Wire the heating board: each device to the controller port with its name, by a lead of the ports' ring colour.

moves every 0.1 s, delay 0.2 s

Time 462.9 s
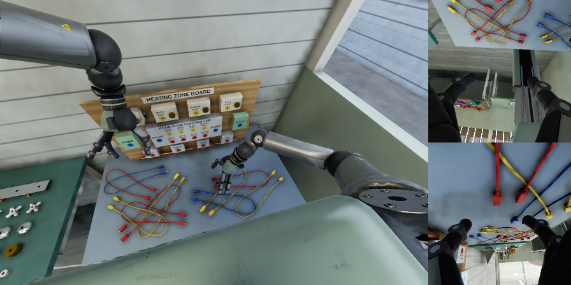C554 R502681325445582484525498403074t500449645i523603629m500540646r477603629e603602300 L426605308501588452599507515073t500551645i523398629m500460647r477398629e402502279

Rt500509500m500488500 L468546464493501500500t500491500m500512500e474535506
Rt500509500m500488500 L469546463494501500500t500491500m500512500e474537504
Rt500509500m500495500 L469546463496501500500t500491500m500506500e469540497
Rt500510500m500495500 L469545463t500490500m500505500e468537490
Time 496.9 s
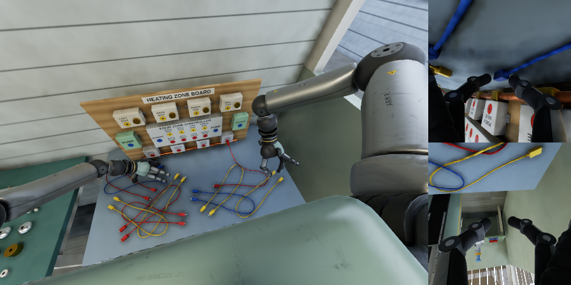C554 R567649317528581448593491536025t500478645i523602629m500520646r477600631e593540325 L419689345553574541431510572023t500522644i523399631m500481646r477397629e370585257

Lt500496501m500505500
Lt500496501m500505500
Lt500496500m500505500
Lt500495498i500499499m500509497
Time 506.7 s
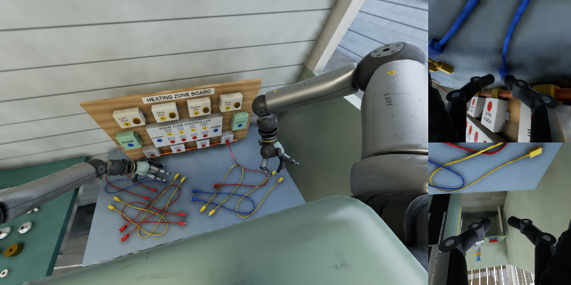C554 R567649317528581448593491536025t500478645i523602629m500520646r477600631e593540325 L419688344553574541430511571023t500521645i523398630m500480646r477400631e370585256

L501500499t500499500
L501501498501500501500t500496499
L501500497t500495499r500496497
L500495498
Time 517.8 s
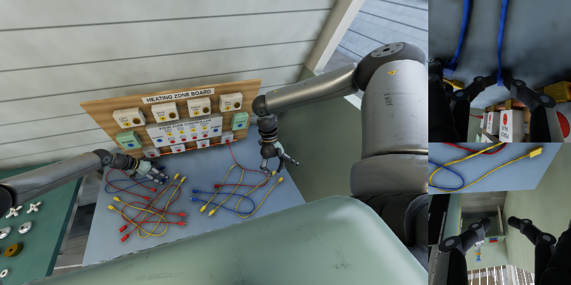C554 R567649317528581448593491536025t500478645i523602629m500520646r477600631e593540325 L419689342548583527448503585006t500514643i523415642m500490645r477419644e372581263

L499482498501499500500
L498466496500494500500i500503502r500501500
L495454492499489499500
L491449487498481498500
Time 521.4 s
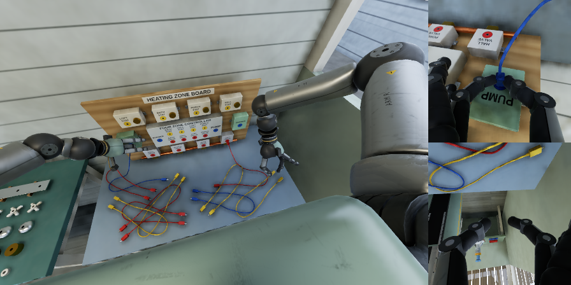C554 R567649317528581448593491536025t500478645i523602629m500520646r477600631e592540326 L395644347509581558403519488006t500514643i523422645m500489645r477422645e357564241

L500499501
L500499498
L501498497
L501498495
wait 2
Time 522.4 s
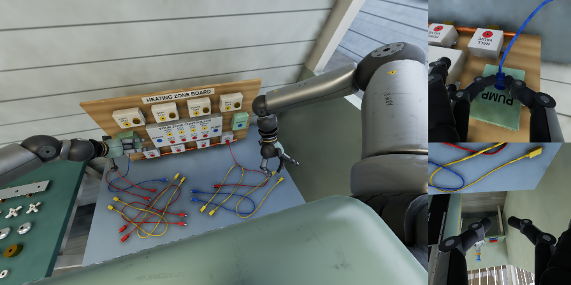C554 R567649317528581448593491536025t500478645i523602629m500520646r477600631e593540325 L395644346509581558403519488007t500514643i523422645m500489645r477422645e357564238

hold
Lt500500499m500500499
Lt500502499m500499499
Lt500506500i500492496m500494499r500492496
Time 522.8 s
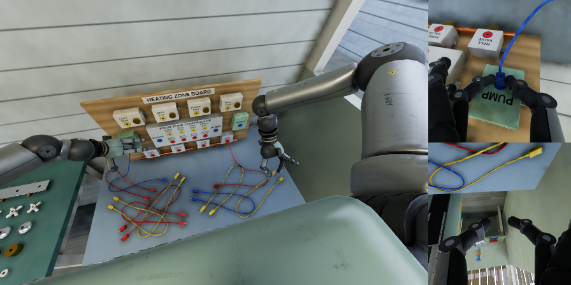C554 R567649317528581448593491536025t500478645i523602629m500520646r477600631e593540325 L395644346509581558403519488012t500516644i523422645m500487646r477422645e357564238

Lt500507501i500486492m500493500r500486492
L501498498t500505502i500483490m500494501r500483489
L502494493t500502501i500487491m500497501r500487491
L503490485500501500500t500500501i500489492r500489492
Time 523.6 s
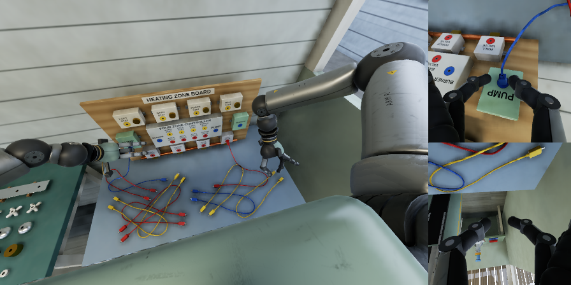C554 R567649317528581448593491536025t500478645i523602629m500520646r477600631e593540325 L396640337513581557402518496025t500522645i523399630m500480646r477400631e355562232

L501498466500540501500i500498498
L501501469501542501500i500497497
L501503471501542501500e500496506
L501504471501543501500
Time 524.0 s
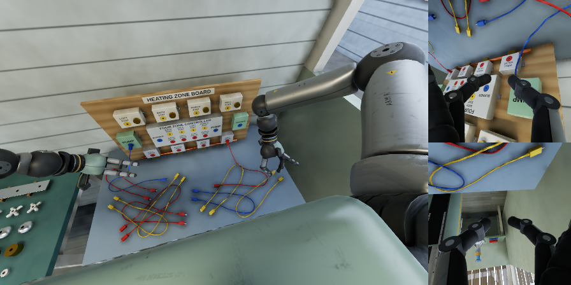C554 R567649317528581448593491536025t500478645i523602629m500520646r477600631e593540326 L398638320541582541416516553025t500522645i523400631m500480646r477398629e354558220

L502504473501542500500
L502506473501542500500
L502507474501542500500
L502508475501542501500
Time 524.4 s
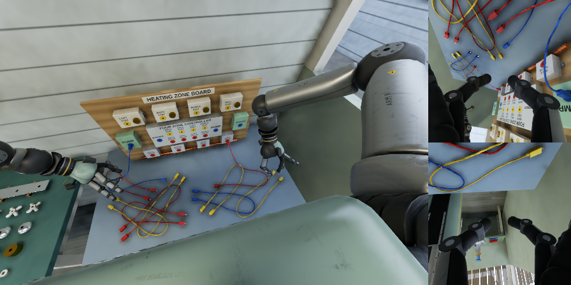C554 R567648317528581448593491536025t500478645i523602629m500520646r477600631e593540326 L399640308556581515457514589025t500522645i523399631m500480646r477398629e354557224

L503509475502543500500e509493544
L504510475502543500500e511482547
L503510476501543500500e515478550
L502511476501542500500e518479547
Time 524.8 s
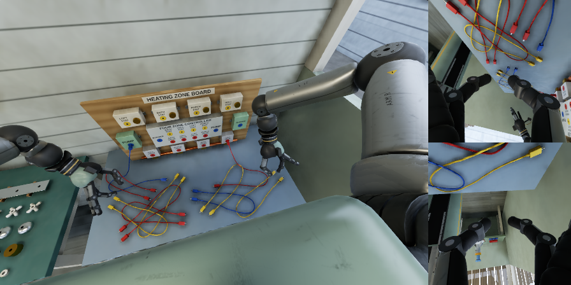C554 R567649317528581448593491536025t500478645i523602629m500520646r477600631e593540325 L400645295553582477526510596025t500522645i523399631m500480646r477398629e358554244

L502511476501542499500e519483543
L503512476501542499500
L503514476501542499500
L503515476501542498500
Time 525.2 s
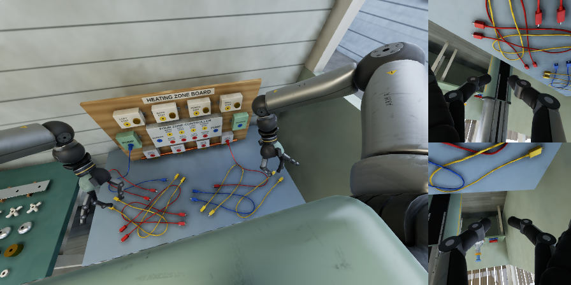C554 R567649317528581448593491536025t500478645i523602629m500520646r477600631e593540325 L400650285530582451578508562025t500522645i523399631m500480646r477398629e365547261

L503516476501542498500
L503516476501541498500
L503518476500541498500e520503526
L503521475500541499500
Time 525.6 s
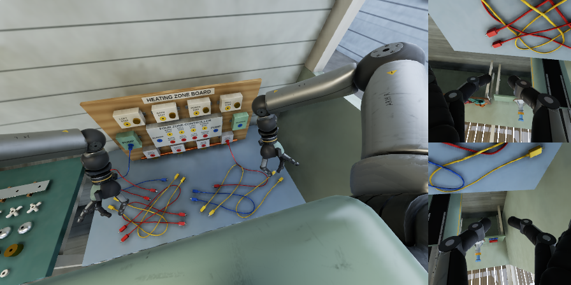C554 R567649317528581448593491536025t500478645i523602629m500520646r477600631e593540325 L400656276502582443599506512025t500522645i523399631m500480646r477398629e370548269

L503523477500540499500
L503526477499539498500
L502530479499532498500
L502534481500524499500e515533511
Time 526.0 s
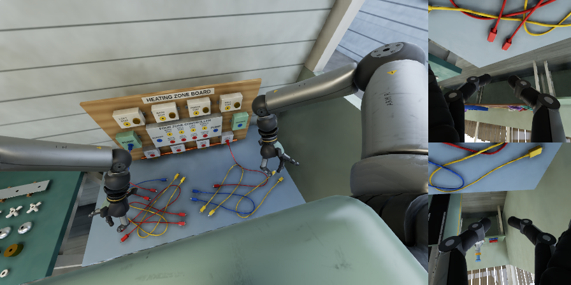C554 R567649317528581448593491536025t500478645i523602629m500520646r477600631e592540325 L400668265467582453584503446025t500522645i523399631m500480646r477398629e381553282

L500530488501513500500
L500521494
L500511498
hold
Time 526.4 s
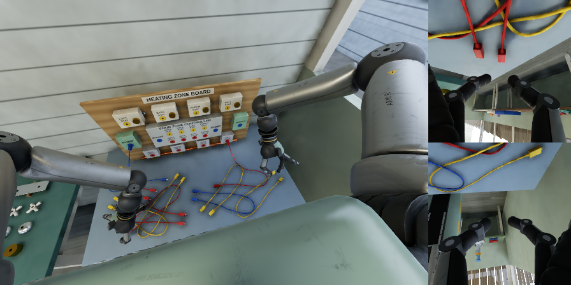C554 R567649317528581448593491536025t500478645i523602629m500520646r477600631e593540325 L401680260457582462569502428025t500522645i523399631m500480646r477398629e387565286

hold
hold
L500500498500501500500
L500503498500502500500
L500504498500503500500
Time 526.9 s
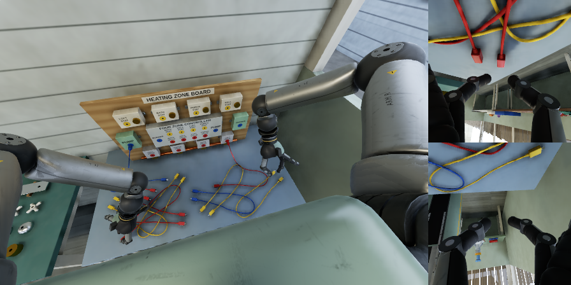C554 R567649317528581448593491536025t500478645i523602629m500520646r477600631e592540325 L401681260457582462569503428025t500522645i523399631m500480646r477398629e387566286

L500505499500503500500
L500505499500503500500
L500505498500503500500
L500505498500502500500
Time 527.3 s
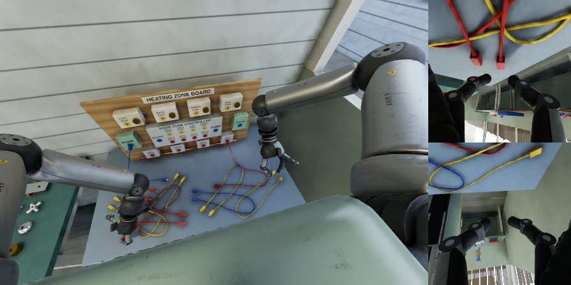C554 R567649317528581448593491536025t500478645i523602629m500520646r477600631e592540325 L401683260456582463566502425025t500522645i523399631m500480646r477398629e388568286

L500505499500502500500
L500504499
L500504499
L500505499
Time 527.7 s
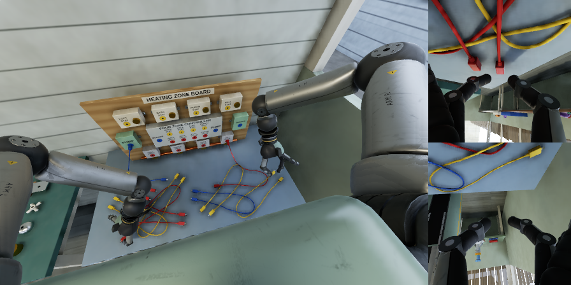C554 R567649317528581448593491536025t500478645i523602629m500520646r477600631e592540325 L401685260454582465564502423025t500522645i523399631m500480646r477398629e389570287

L500505499
L500505499
L500505499
L500505499
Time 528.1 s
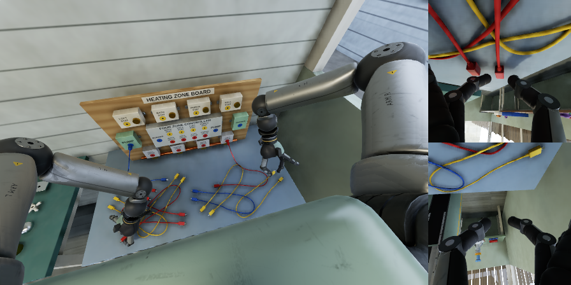C554 R567649317528581448593491536025t500478645i523602629m500520646r477600631e592540325 L401687260454582465564502423025t500522645i523399631m500480646r477398629e390571287

L500505499
L500505499
L500505499
L500499499i500496496
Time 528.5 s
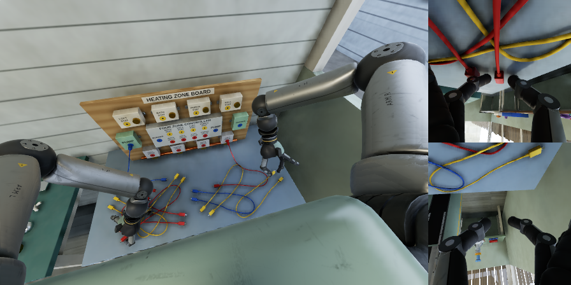C554 R567649317528581448593491536025t500478645i523602629m500520646r477600631e592540325 L401690260454582465564502423024t500522645i523399631m500480646r477398629e391573287

hold
Lt500501500i500497497
L499500499i500498498
hold
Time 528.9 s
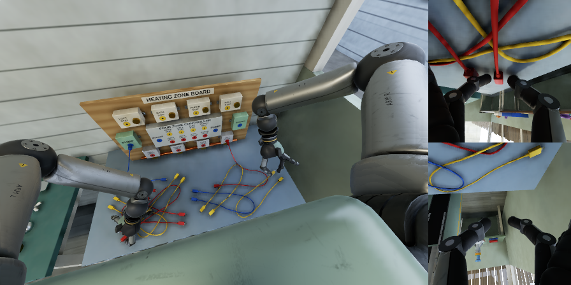C554 R567649317528581448593491536025t500478645i523602629m500520646r477600631e592540325 L401690260454582465564502423024t500522645i523399631m500480646r477398629e391573287

Li500496496
hold
Li500496497
Li500498498
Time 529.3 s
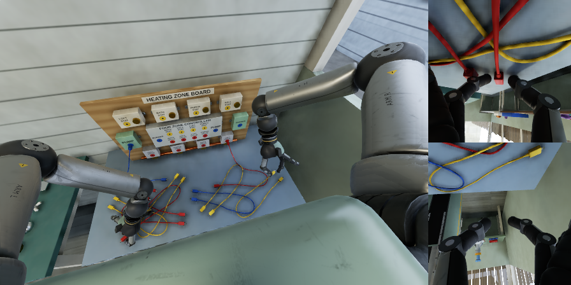C554 R567649317528581448593491536025t500478645i523602629m500520646r477600631e592540325 L401690260454582465564502423025t500522645i523399631m500480646r477398629e391573287

L500500499500501500500i500499499
Lt500498500m500502500
Lt500496500m500504500
Lt500496500
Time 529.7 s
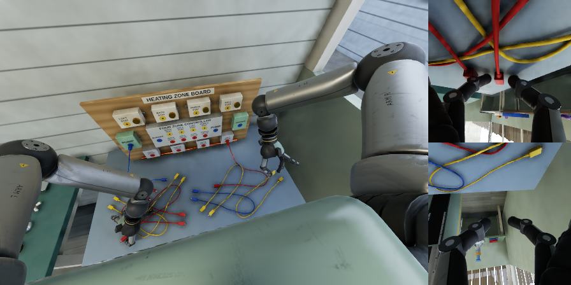C554 R567649317528581448593491536025t500478645i523602629m500520646r477600631e592540325 L401690260454582465563502422024t500522645i523397629m500480646r477398629e391573287

Lt500496500m500504500
Lt500496500m500504500
Lt500496500m500504500
Lt500496500m500504500
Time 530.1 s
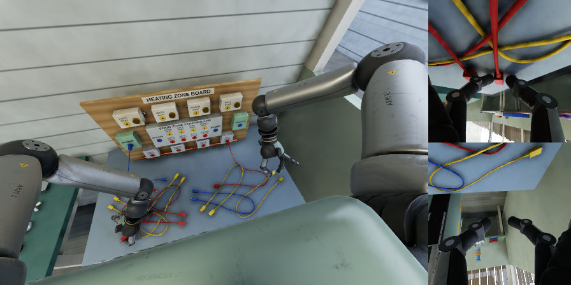C554 R567649317528581448593491536025t500478645i523602629m500520646r477600631e592540325 L401690260454582465563502422015t500518645i523397629m500485646r477398629e391573287

Lt500496500m500504500
Lt500491496i500502502m500514494r500500501
Lt500477487i500505504m500535478r500502502
Lt500468480i500506505m500545465r500506505
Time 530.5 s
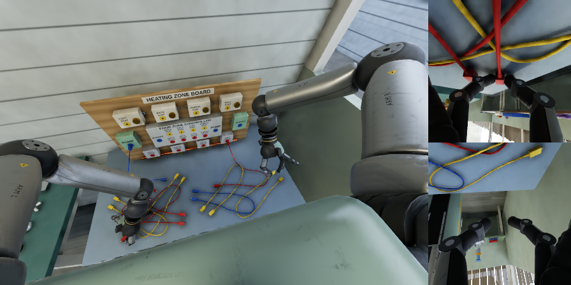C554 R567649317528581448593491536025t500478645i523602629m500520646r477600631e592540325 L401690260454582465563502422011t500516645i523397629m500487647r477398629e391573287

Lt500473485i500506505m500539474r500506505
Lt500479490i500506505m500532481r500506505
Lt500483493i500506505m500527486r500506505
Li500506505r500507505
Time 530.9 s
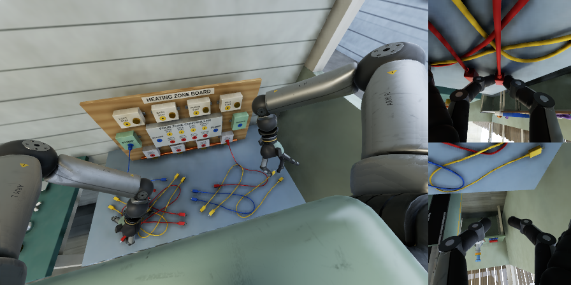C554 R567649317528581448593491536025t500478645i523602629m500520646r477600631e592540325 L401690260454582465563502422007t500513643i523403634m500488646r477403634e391573287

Lt500480490i500507505m500531482r500507504
Lt500476487m500536477r500507504
Lt500472483i500506504m500542470r500507504
Lt500469480m500545465r500507504
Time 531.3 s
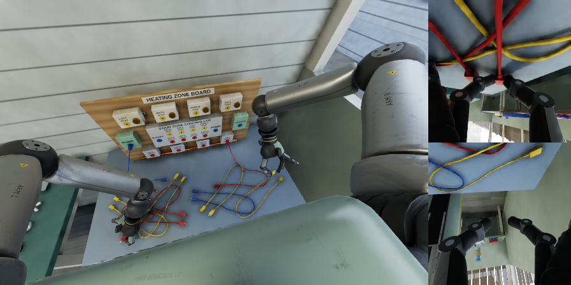C554 R567649317528581448593491536025t500478645i523602629m500520646r477600631e592540325 L401690260454582465563503422007t500513644i523406637m500488646r477412640e391573287

Lt500466477i500506504m500549459r500507504
Lt500465476i500507504m500550456r500507503
hold
Li500507504
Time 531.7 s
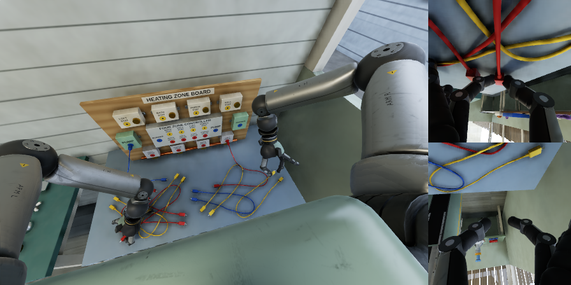C554 R567649317528581448593491536025t500478645i523602629m500520646r477600631e592540325 L401690260454582466563503422006t500512643i523407637m500488646r477419644e391573287

hold
L501496499
L501488500
L503479504500493500500i500507504
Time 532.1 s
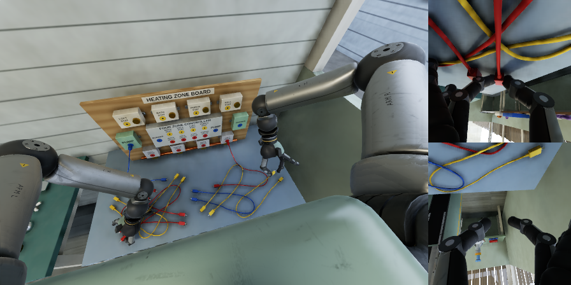C554 R567649317528581448593491536025t500478645i523602629m500520646r477600631e592540325 L401690260454582466563503422006t500512643i523409638m500488646r477423645e391573287

L507473510500482501500t500469481i500507504m500546464r500501501
L511472516500471501500t500474485i500507504m500541472r500505502
L513477520500463502500t500479490i500507503m500534480r500506503
L514483522500459502500t500478489i500505502m500535478r500502501
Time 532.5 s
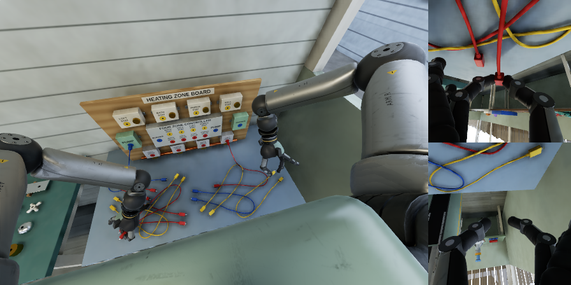C554 R567649317528581448593491536025t500478645i523602629m500520646r477600631e592540325 L404679264463582456580504440007t500512643i523418644m500488646r477424646e386565286

L515488522500458502500t500474486m500540473r500498499
L515490522499458502500t500471482m500544467
L515492522499459501500t500467479m500547462r500497499
L515494523499458501500t500465475m500550456
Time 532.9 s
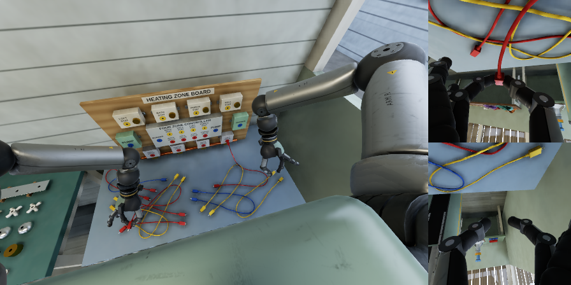C554 R567649317528581448593491536025t500478645i523602629m500520646r477600631e592540325 L411673272490581442599506491007t500513644i523423645m500488646r477426646e381562281

L515496523499458501500t500465476r500498499
L516497523499458501500i500499500
L516498523499459501500
L516498523498458501500
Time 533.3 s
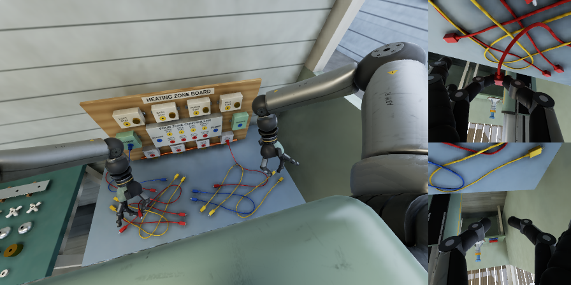C554 R567649317528581448593491536025t500478645i523602629m500520646r477600631e593540325 L418671283525580446586508551006t500512643i523423645m500488646r477423645e374564274

L517499523498457500500e483509471
L518500523498458500500
L518500524499458500500
L518501524499458500500
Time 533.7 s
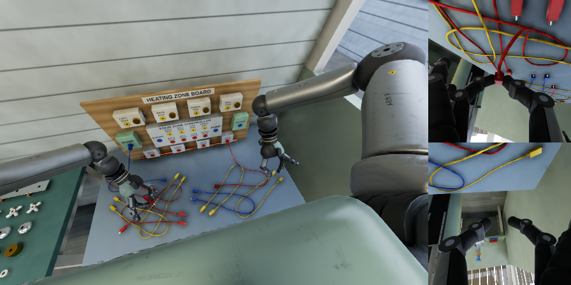C554 R567649317528581448593491536025t500478645i523602629m500520646r477600631e593540325 L427671295555579472532511594006t500512643i523422645m500488646r477422645e365569258

L518501524499458499500
L519502525499458499500
L519503525499458499500
L520503527500457499500
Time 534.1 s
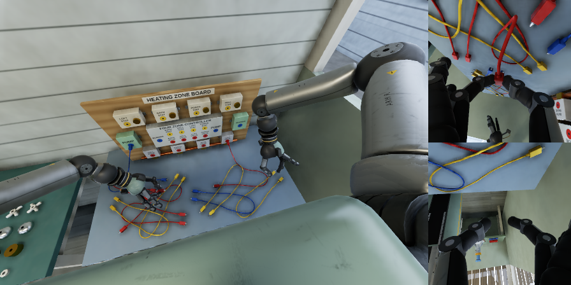C554 R567649317528581448593491536025t500478645i523602629m500520646r477600631e593540326 L434672307562578507471514595006t500512643i523422645m500488646r477422645e361575244

L520503527500458499500e503515495
L520504528500458499500
L520504530500459499500
L520505532501459499500
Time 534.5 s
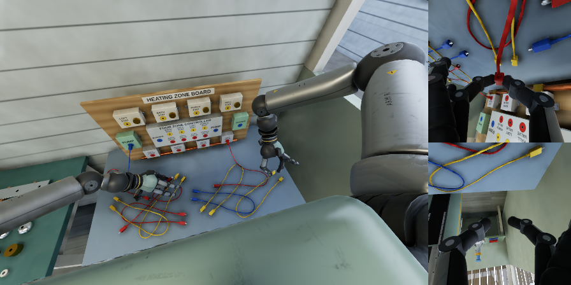C554 R567648317528581448593491536025t500478645i523602629m500520646r477600631e593540326 L441673321547577542421516560006t500512643i523422645m500488646r477422645e362581241

L519505534501459499500
L517506536501464499500
L514506540501471499500
L510505536501482500500e529518530
